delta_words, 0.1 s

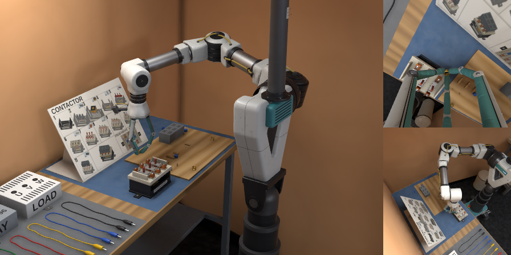R -180 954 1839, -1 100 1, 42 0 91, 10, tips 0 -13 199, 9 6 199, -10 6 199. Base. Camera 1886, 1 42 91, 100 -2 0

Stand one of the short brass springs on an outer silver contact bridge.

R right 46 up 15 near 31 tipright 1 close 10t500506498i493496497m508496497 B500500500
